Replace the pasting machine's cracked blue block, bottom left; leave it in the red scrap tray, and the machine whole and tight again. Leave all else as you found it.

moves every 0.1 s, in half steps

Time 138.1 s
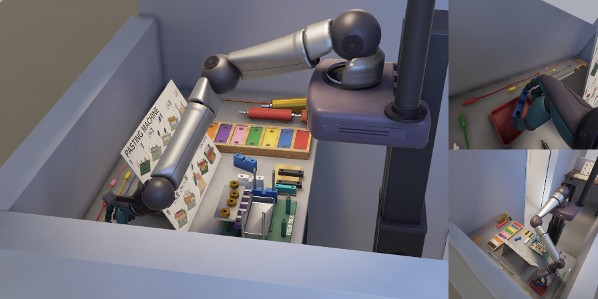C532 R420763572463592491458491590048t515504624i514589625m506545563r490543555l478542551e492677620

hold
R503514501
R505546504
R506568504500498500500e501522472
R506568504e500518469
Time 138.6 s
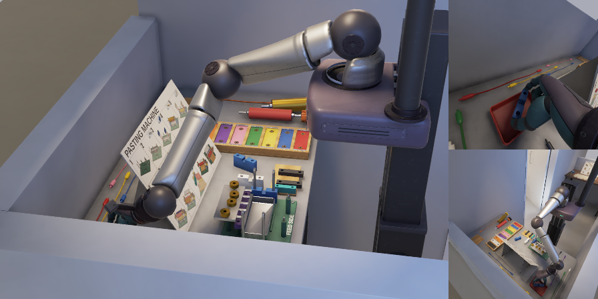C532 R421770572463592491457491590048t514504624i514589625m506545563r490543555l478542551e492680618

R504548503
R504526503
hold
hold
Ri502481500
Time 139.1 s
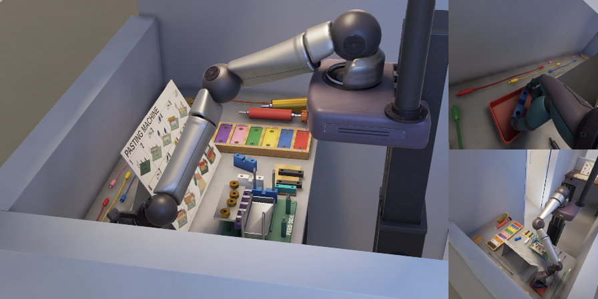C532 R421775572463592491457492590048t515504624i514589625m506545563r490543555l478542551e492681615

hold
Rt500514500i502486500
Rt500505500i500495500
R501498502t500499500i499501500
R501496502t500497500i499503500
R501486502t500495500i500504500
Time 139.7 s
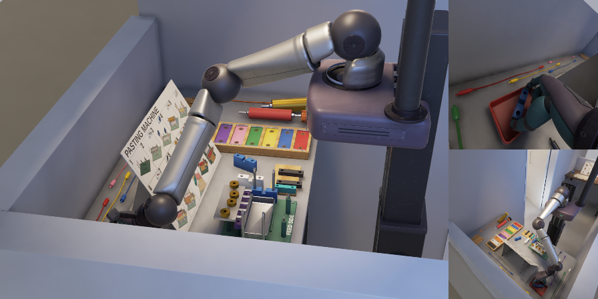C532 R421775572463592491457492590052t515501624i514592625m506545563r490543555l478542551e492681615

R503450501t500491500i500508500m500499505r500498504l500498504
R504406503t500494500m500498507l500499503
R504374503m500499507r500498507l501498505
R502362504i501500500m500500506r500499504l501500503e487430545
R501360502r500500504l500500503
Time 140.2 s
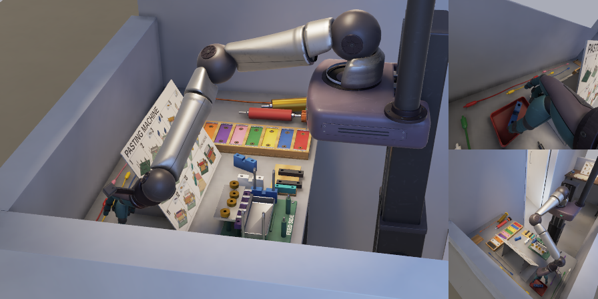C532 R421754572462592491457491590062t515494624i515599625m506543572r490541563l478540556e490671622

R503368501m500501503r500500502l500500502
R503406501r500500502
R503450501m500500501r500500502l501500501
Rl501500501
hold
